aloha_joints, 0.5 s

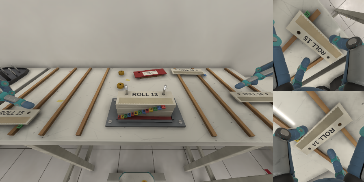R joints 81 86 -106 117 -93 57 -134, 368 -401 47, 0 0 -100, 100 0 0, 57, tips 0 -35 124, 96 0 109, 0 35 123, -95 0 110. L joints 49 88 -71 135 -105 70 -117, 295 353 47, 0 0 -100, -100 -2 0, 56, tips 0 35 123, 95 0 110, 0 -35 123, -93 0 111. Torso joints 484. Base. Head 0 43. Camera 159 0 233, 73 0 -68, 0 -100 0
[0.862, 1.531, -1.237, 2.360, -1.841, 1.219, -2.046, 0.45, 0.000, 0.035, 0.123, 0.095, 0.000, 0.110, 0.000, -0.035, 0.123, -0.093, 0.000, 0.111, 1.414, 1.496, -1.849, 2.042, -1.615, 0.991, -2.338, 0.45, 0.000, -0.035, 0.124, 0.096, 0.000, 0.109, 0.000, 0.035, 0.123, -0.095, 0.000, 0.110, 0.484, 0.000, 0.000, 0.000, 0.000, 0.749]

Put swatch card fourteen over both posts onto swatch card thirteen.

[0.862, 1.531, -1.236, 2.360, -1.841, 1.219, -2.046, 0.45, 0.000, 0.035, 0.123, 0.097, 0.000, 0.109, 0.000, -0.035, 0.123, -0.096, 0.000, 0.108, 1.359, 1.446, -1.855, 1.996, -1.645, 0.938, -2.323, 0.45, 0.000, -0.035, 0.123, 0.096, 0.000, 0.109, 0.000, 0.035, 0.123, -0.096, 0.000, 0.108, 0.484, 0.000, 0.000, 0.000, 0.001, 0.749]
